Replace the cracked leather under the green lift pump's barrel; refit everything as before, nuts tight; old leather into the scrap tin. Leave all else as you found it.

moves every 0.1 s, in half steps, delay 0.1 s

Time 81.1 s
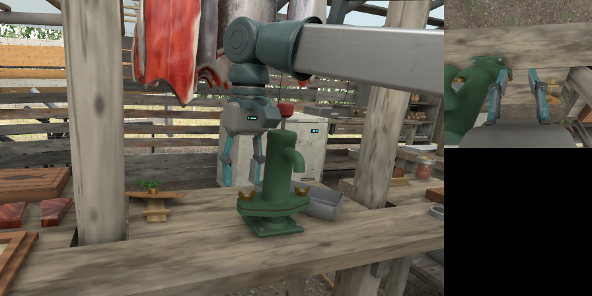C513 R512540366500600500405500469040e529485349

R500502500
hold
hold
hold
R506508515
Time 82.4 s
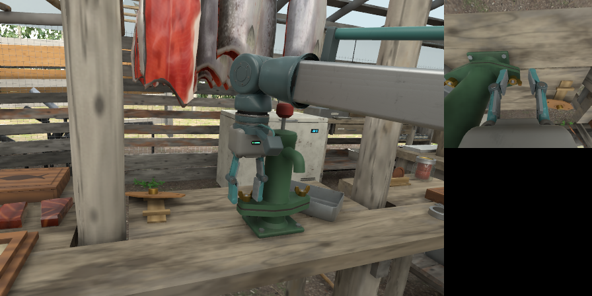C513 R515551375500600500405500468040e532496356

R498500528
R492498533
R489500533
R487498529
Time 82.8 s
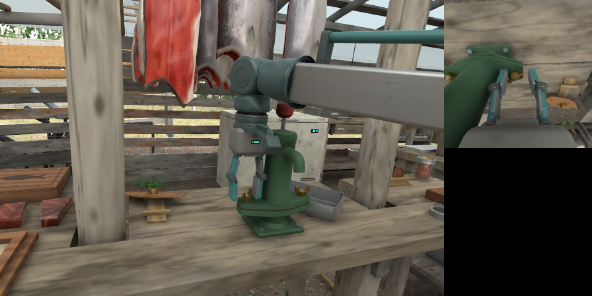C513 R515551380500600500405500468040e532496361

R485500523
R475500520
R465500513
R451500494
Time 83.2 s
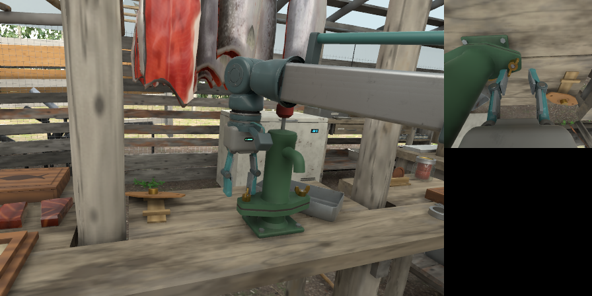C513 R512551384500600500405500468041e529496365

R444500471
R467500448
R499498434
R532498435
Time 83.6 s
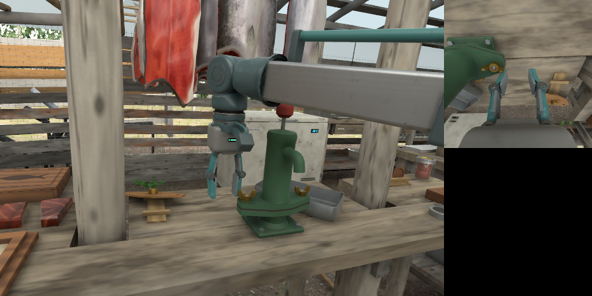C513 R505551379500600500405500468041e522496362

R547498449
R559500486
R562500524
R538500556
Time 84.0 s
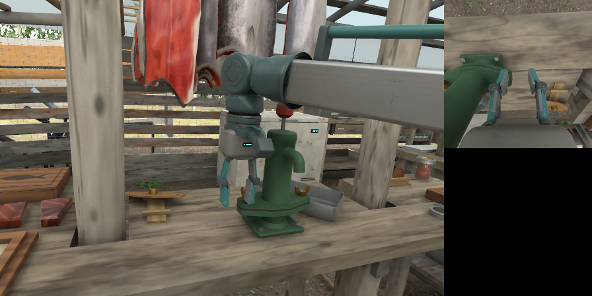C513 R512551372500600500405500468040e528496354

R503500569
R470500567
R453500551
R442500512
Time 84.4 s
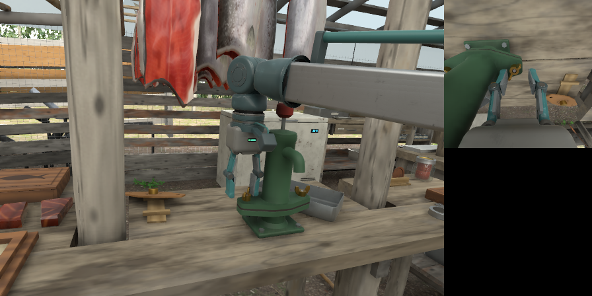C513 R513551383500600500405500468041e530496363

R438498476
R463500446
R498500432
R530500433
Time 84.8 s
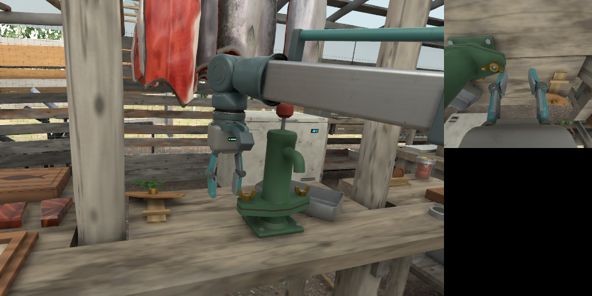C513 R505551379500600500405500468041e522496363

R545498447
R558498485
R562500524
R538500556
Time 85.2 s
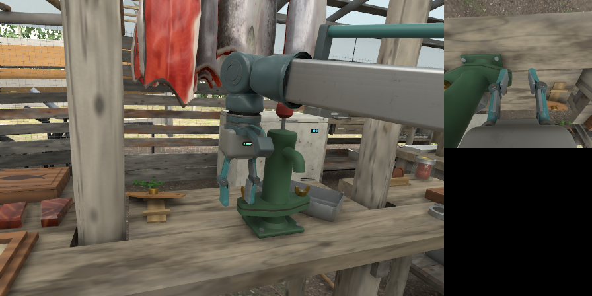C513 R512551372500600500405500468040e528496353

R503500569
R470500567
R455500553
R442500515
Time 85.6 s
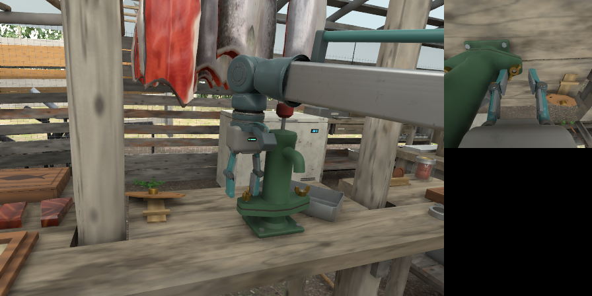C513 R513551383500600500405500468041e530496363

R438498476
R463500446
R498500432
R530500433
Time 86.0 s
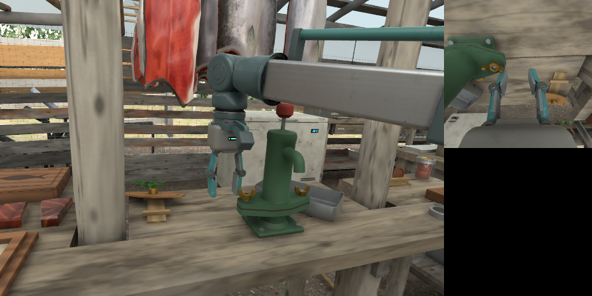C513 R505551379500600500405500468041e522495363

R545498447
R558498485
R562500524
R539500553
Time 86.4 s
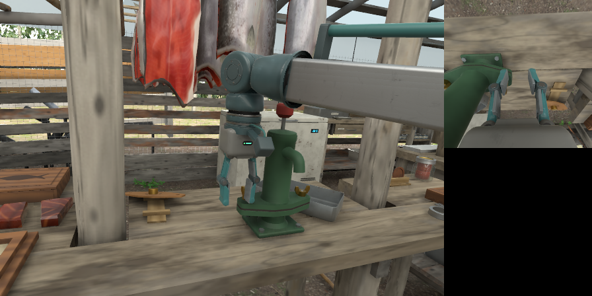C513 R512550372500600500405500468040e528495354

R503500569
R472500567
R456500555
R442500515
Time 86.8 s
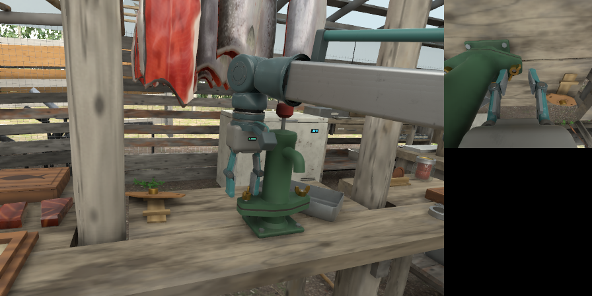C513 R513550383500600500405500468041e531495363

R436498477
R461500447
R498500432
R528500433
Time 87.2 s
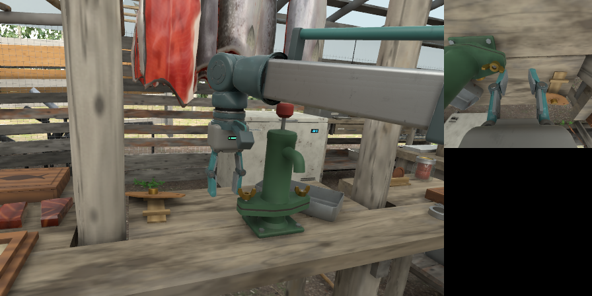C513 R505550380500600500405500468041e522495363

R544498445
R557498483
R564500523
R540500555
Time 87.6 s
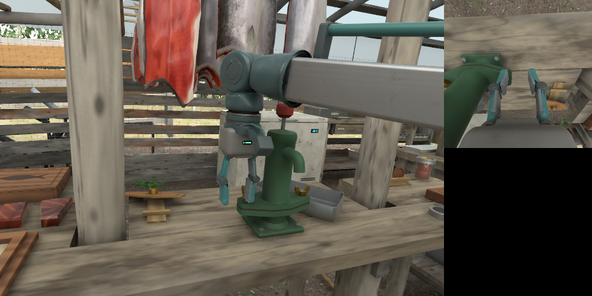C513 R512550372500600500405500468040e528495353

R507500567
R479500560
R473500542
R481500521
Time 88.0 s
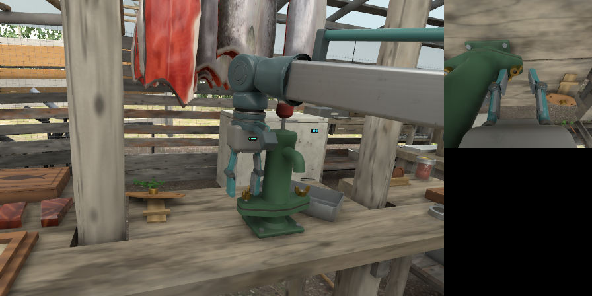C513 R514550382500600500405500468040e531495363

R487500509
R500500503507500502500
R509498499514500505500
R514498492523500508500
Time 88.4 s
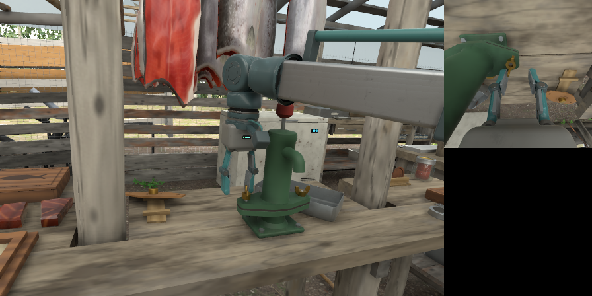C513 R512550384499600502405500468040e528495365

R513498488530500510500
R511500485537500513500
R511498485541500512500
R513498483541500512500
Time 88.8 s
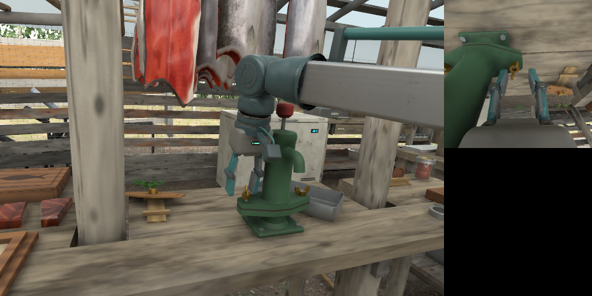C513 R514550382493598520405500468040e534496355

R514498485538500512492
R513500488531500512500
R511500492524500510500
hold
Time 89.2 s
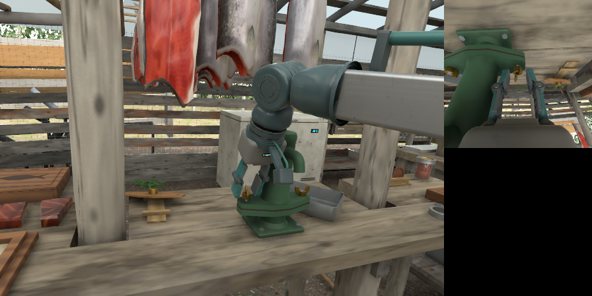C513 R517550380486590541405500468032e541499340

hold
hold
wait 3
R499500498500500500480
hold
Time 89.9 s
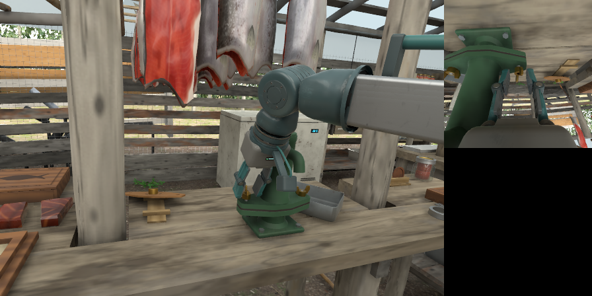C513 R517550380485588544405500468032e543501336

hold
hold
hold
R501500502500500500494
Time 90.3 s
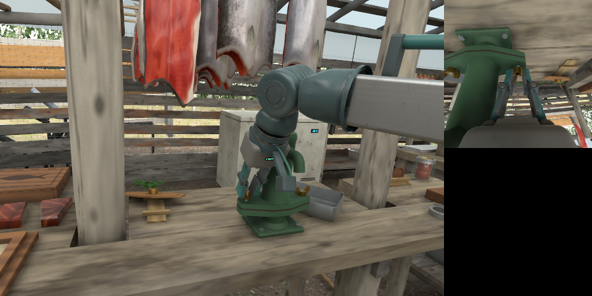C513 R517550379485588544405500468016e543501336

R502490499500500500494
R502472499
R498466487
R492476466
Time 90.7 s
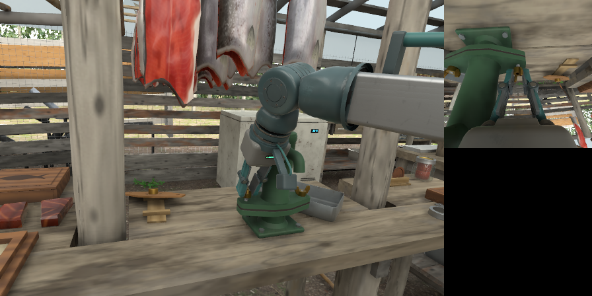C513 R517548379485588544405500468016e543499336

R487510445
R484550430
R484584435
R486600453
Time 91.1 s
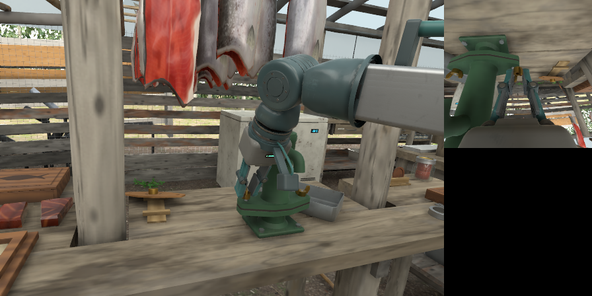C513 R515548371485588544405500468016e542500329

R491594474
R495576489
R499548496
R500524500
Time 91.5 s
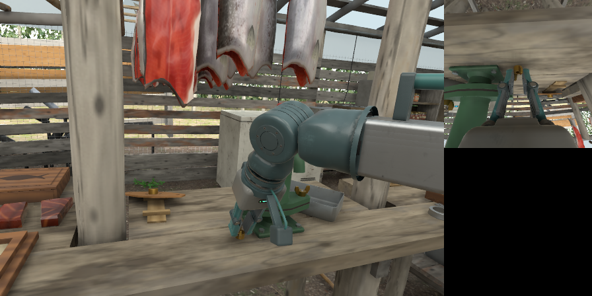C513 R513564365485588545405500468011e540513323

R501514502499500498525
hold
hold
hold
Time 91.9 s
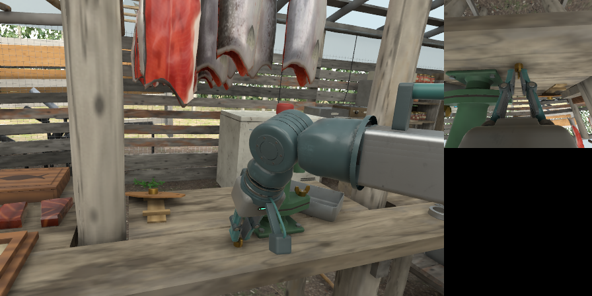C513 R513566365484588545405500468016e540515323

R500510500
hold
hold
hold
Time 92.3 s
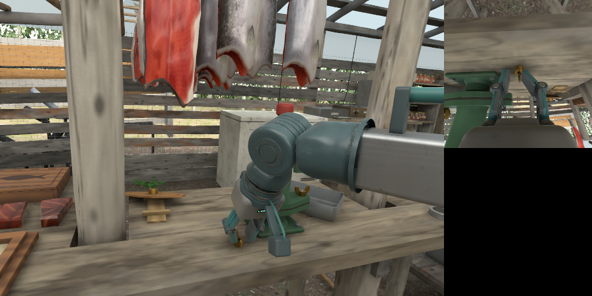C513 R513567365485588545405500468033e540516323

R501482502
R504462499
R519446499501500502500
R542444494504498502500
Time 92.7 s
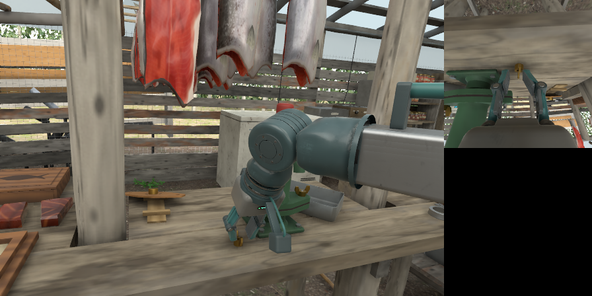C513 R513565365485588544405500468034e540513323

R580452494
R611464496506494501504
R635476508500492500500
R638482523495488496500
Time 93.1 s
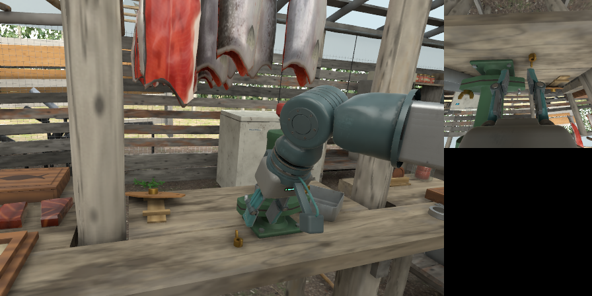C513 R525556364484587546406500467036e552507321

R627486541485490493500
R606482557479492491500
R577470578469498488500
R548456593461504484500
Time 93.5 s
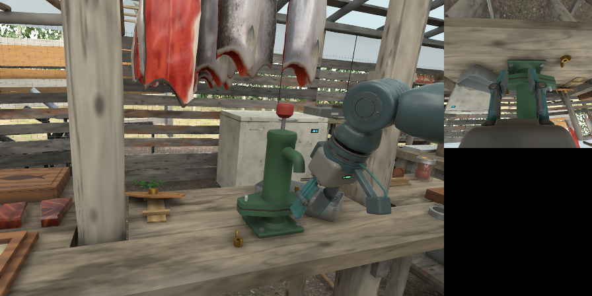C513 R547553370483591539408500461040e572503328

R521450603457508482500
R501450603456510480500
R486464589460510482500
R480480571466510488500
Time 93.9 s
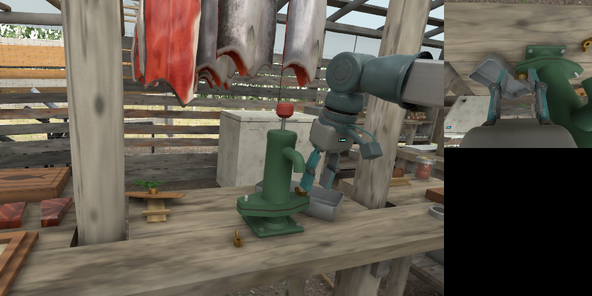C513 R553545387493598516407500464040e570492356

R480504544479506491500
R487520522489504495500
R493520508
R498512501
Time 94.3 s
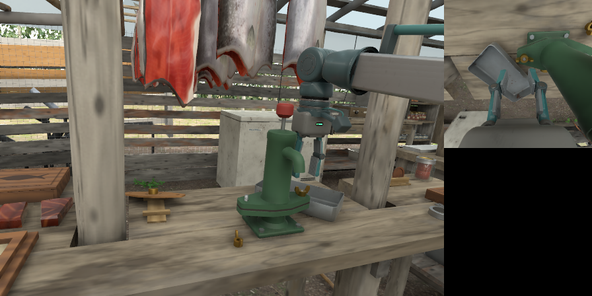C513 R550544397500600501405500468040e563490375

hold
hold
hold
R499512498
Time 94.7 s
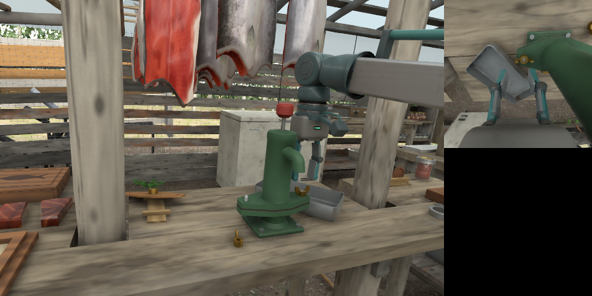C513 R550545397500600500405500468040e562491375

R499524498
R499534498
R499534498
R497524490
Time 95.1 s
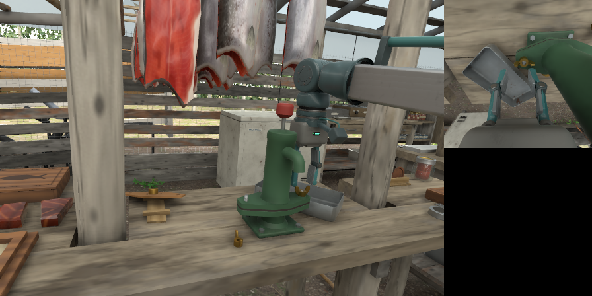C513 R550549397500600500405500468040e562494375

R495512484
R498504477
R503500473
R508500470
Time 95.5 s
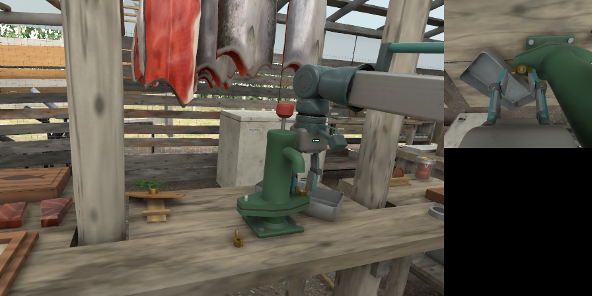C513 R549552394500600501405500468040e562497373

R511500467
R513500471
R517500475
R525498480
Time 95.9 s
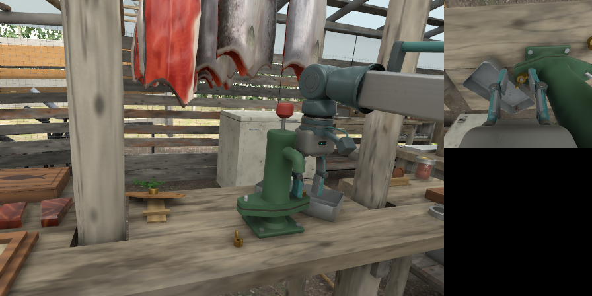C513 R551552389500600500405500468040e564497368

R535498487
R549498506
R557500530
R534500554
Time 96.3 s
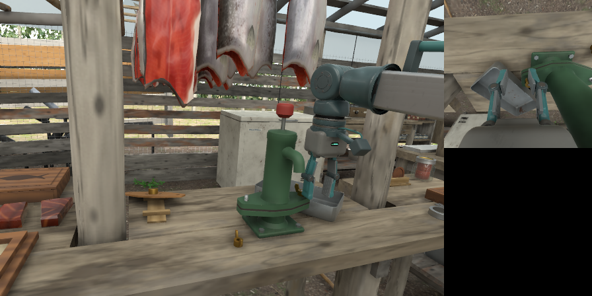C513 R557552388500600500405500468040e569497365

R502500568
R468500565
R453500551
R442500512
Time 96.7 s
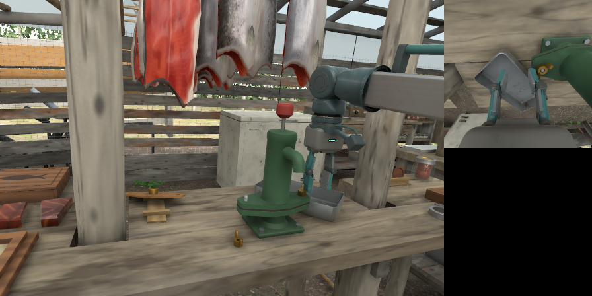C513 R558551398500600500405500468040e570497375

R438500473
R463500443
R497500431
R529498434
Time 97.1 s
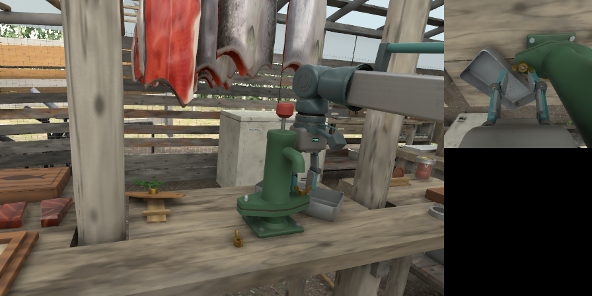C513 R549552394500600501405501468039e562496374

R547498449
R559500486
R562500524
R537500554
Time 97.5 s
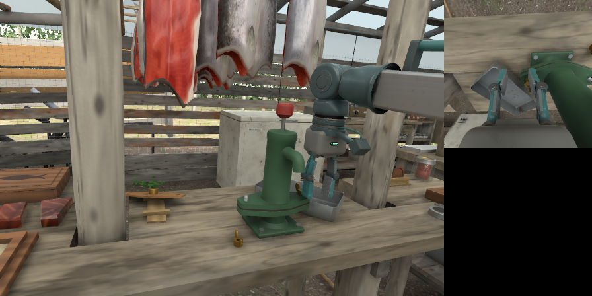C513 R557551387500600501405500468040e568496365

R503500569
R470500567
R453500551
R442500512
